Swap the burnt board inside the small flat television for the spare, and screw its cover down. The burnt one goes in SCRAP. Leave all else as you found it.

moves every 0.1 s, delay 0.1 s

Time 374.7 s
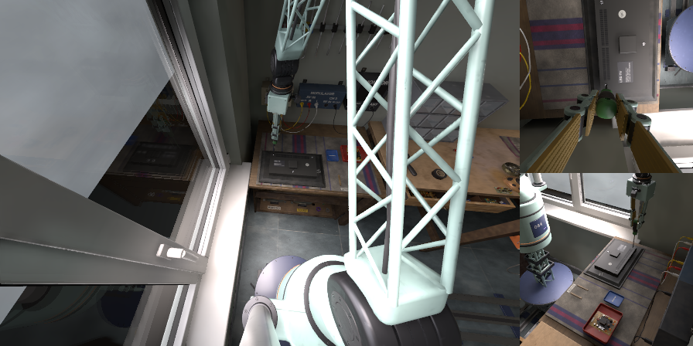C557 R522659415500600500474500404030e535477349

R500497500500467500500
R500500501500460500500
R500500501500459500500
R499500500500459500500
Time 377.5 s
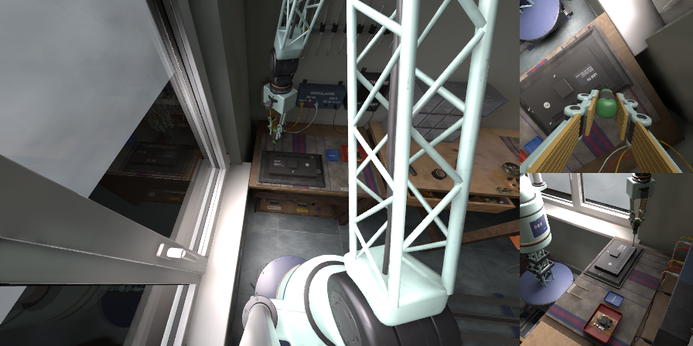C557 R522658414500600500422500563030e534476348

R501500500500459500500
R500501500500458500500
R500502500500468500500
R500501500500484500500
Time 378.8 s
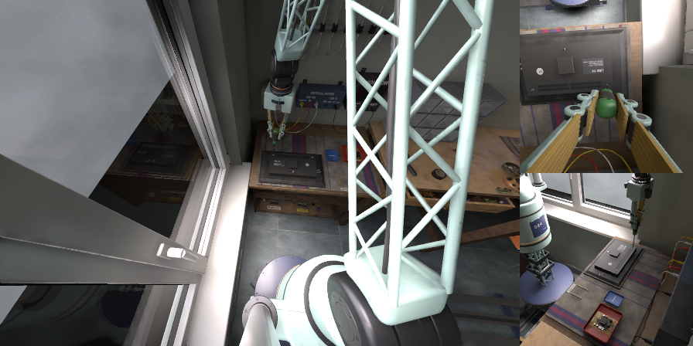C557 R522659414500600500410500543030e534477349

R499504500500541500500
R499504500500540500500
R499504500500540500500
R500504500500541500500
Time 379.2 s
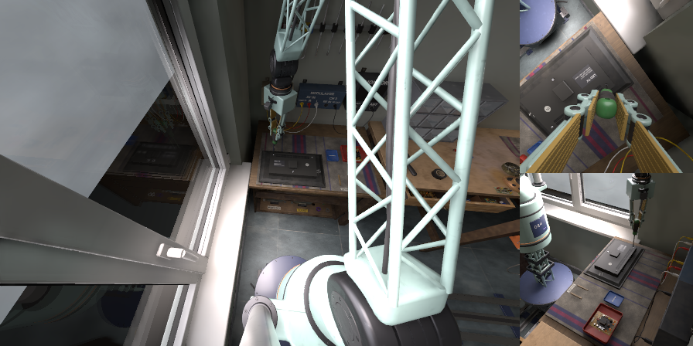C557 R522659414500600500449500586030e534477349

R500504500500541500500
R500504500500541501500
R500504500500541501500
R500504500500540500500
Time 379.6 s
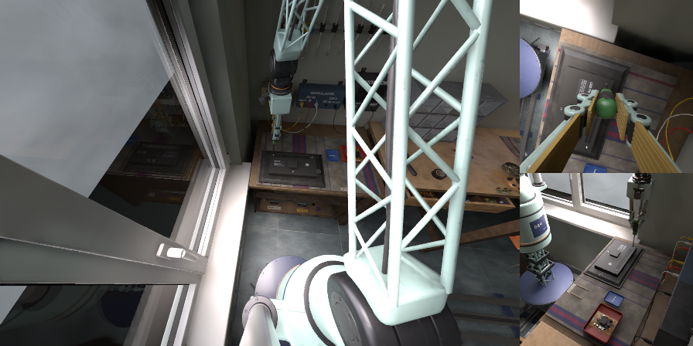C557 R522659415500600500508500600030e534477349

R500504500500540500500
R500504500500541500500
R500504501500541500500
R500504501500541500500
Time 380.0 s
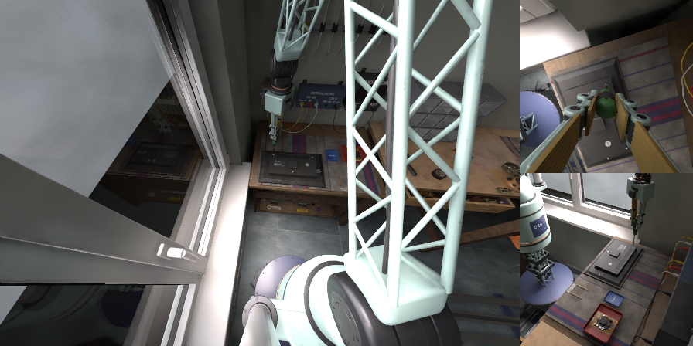C557 R522659415500600500563500578030e534477350

R500504500500541500500
R500504500501540500500
R500504500500540500500
R501504501500541500500
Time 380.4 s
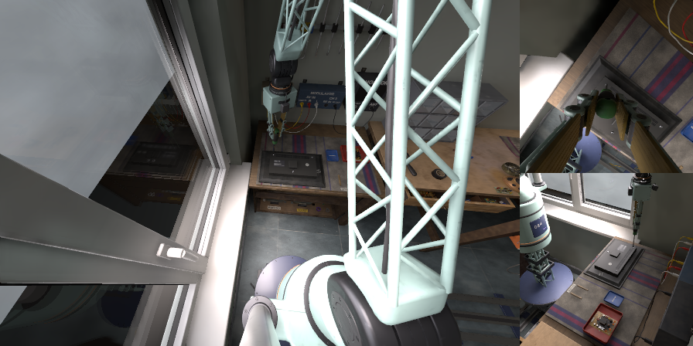C557 R522659415500600500596500529030e534478350

R501504500500541500500
R501504500501541500500
R500504500500540500500
R500504500500541500500
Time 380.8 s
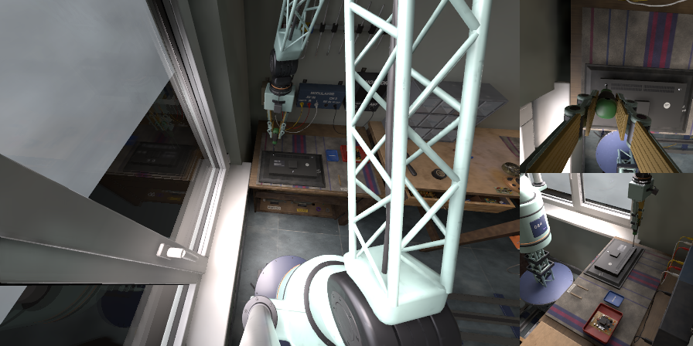C557 R522659415500600500595500469030e534478350

R500504500500542500500
R501504499500542500500
R501504500500541500500
R501504500500541500500
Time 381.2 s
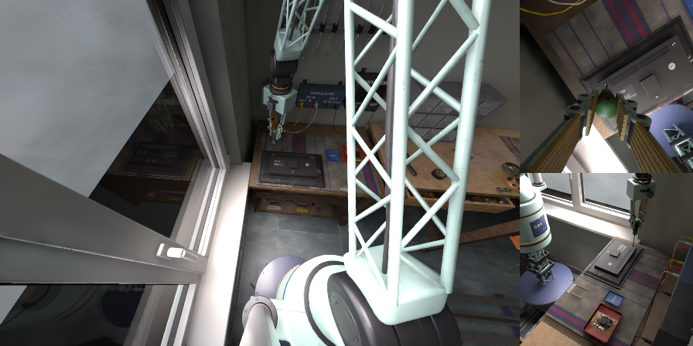C557 R522659415500600500559500420030e534478350

R500504500500541500500
R500504500500541500500
R500504499500543500500
R500504499500543500500
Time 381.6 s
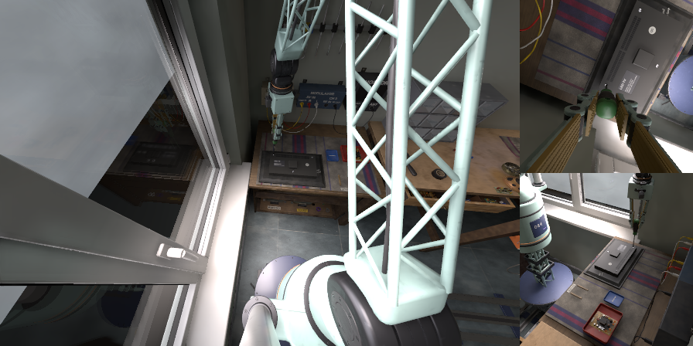C557 R522659415500600499503499400030e534478350

R500505499500542500500
R500505500500535500500
R500505500500525500500
R500505500500518500500
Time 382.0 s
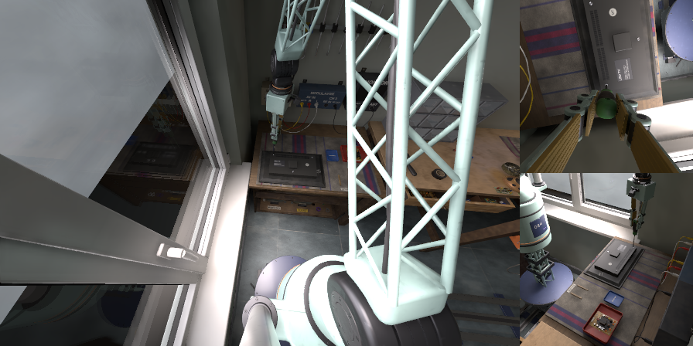C557 R522659415500600500452500412030e534478350

R500505499500516500500
R500500500500495500500
hold
hold
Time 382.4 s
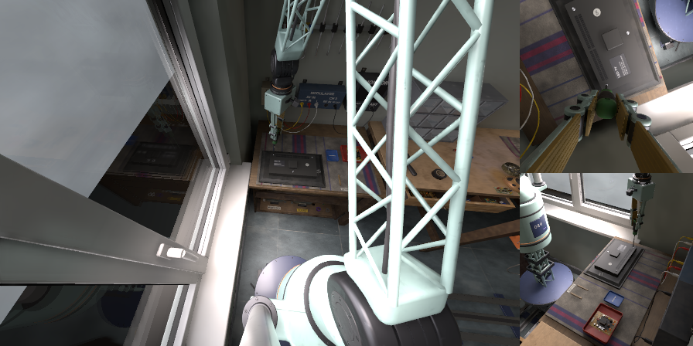C557 R522659415500600500449499414030e535477350

hold
hold
R500499500
R500497500500501500500
R500497500500500500500
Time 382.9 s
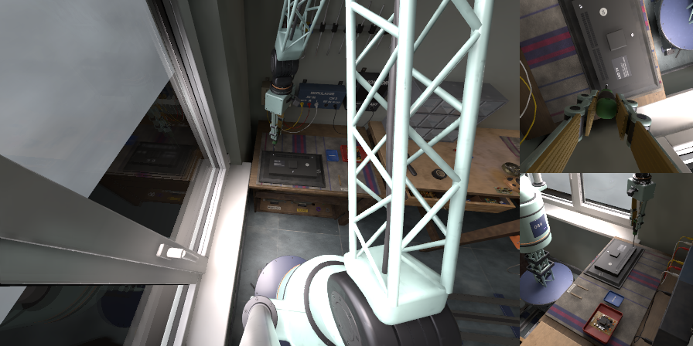C557 R522659415500600500449499414030e535477349

R500497500500498500500
R500498501
R500498500500500500500
R500499500500501500500
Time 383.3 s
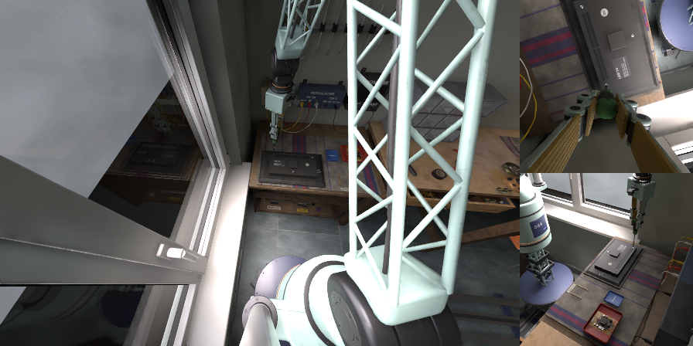C557 R522658415500600500450499414030e535477349

hold
hold
R500496500500491500500
R500491499500480500500
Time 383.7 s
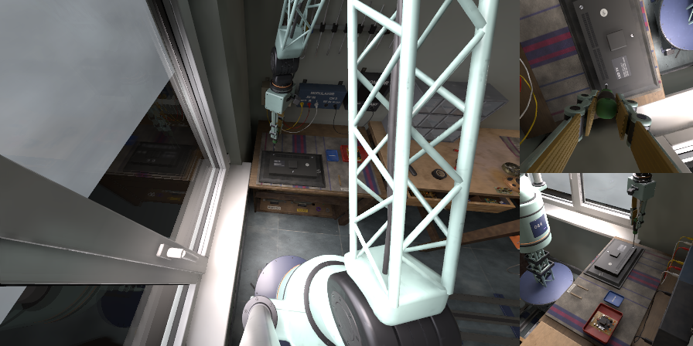C557 R522658415500600499450499413030e535476348

R500490498501470500500
R500491499500464500500
R501492499500461499500
R502492498500460499500
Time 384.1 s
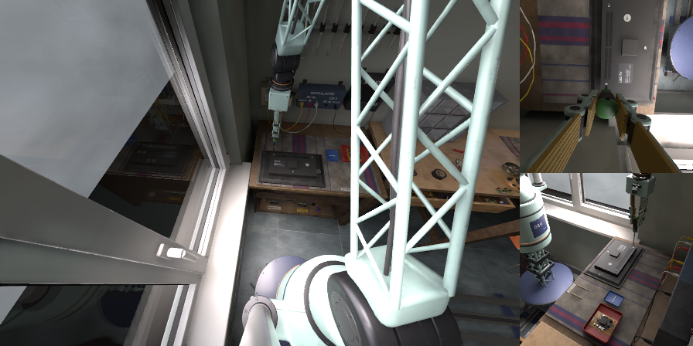C557 R522654414500600500495500400030e535474345

R503494496500460500500
R504495494500461500500
R506497493499461500500
R507497491499461500500
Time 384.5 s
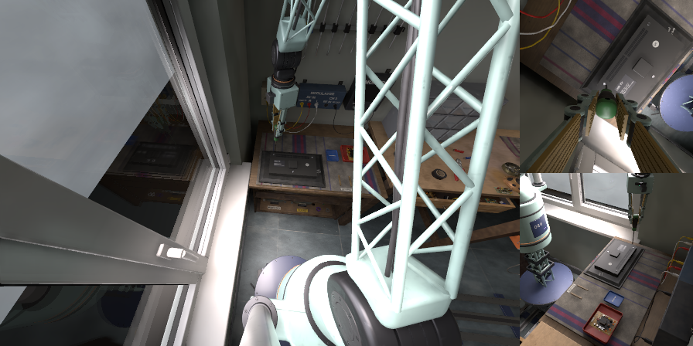C557 R524651412500600501552500415030e536471343

R508498490500461500500
R509499488500461500500
R510500487500461500500
R511500487499460499500
